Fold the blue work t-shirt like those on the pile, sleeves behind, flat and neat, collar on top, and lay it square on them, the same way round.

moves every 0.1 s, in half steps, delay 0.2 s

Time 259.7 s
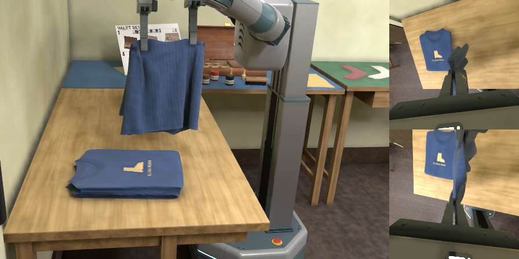C521 R501575649503598480486521597006e479508746 L459581642503598480486520597008e518523597

hold
hold
hold
hold
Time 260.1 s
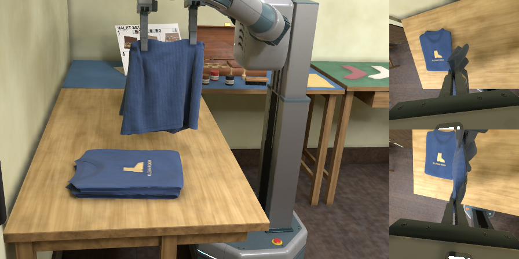C521 R501575649503598480486521597006e479508746 L459581642503598480486520597008e518523597

hold
hold
hold
hold
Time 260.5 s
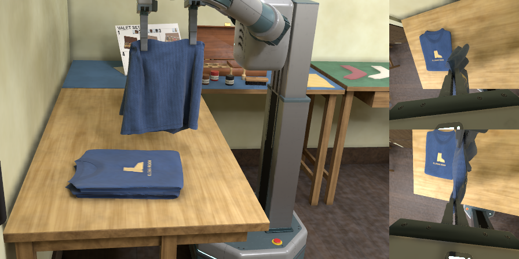C521 R501575649503598480487521597006e479508746 L459581642503598480486520597008e518523597

hold
hold
hold
hold
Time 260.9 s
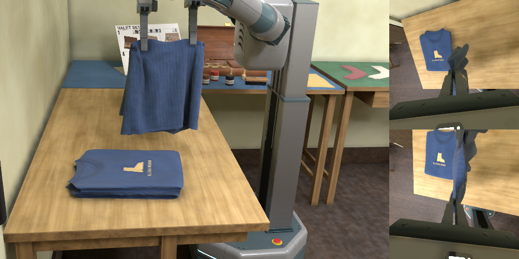C521 R501575649503598480487521597006e479508746 L459581642503598480486520597008e518523597

hold
R502502496 L504502495496502503500
R503508488497500501500 L505508489496502505500
R505518480496500500500 L506516478493502510500
R507528475494500499500e500516485 L506526472491504514500
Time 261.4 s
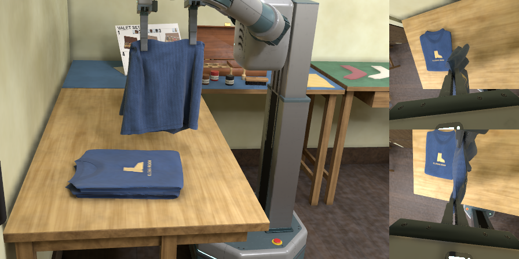C521 R501575648503598479487521597006e479508745 L459582641502598479487521597008e518523597

R506542477489500499500 L506540474489504515500
R506554483487500499500 L506552483487504514500
R503562495486500498500 L503562493487504509500
R500564504486502498500 L501566503487502505500e483520503
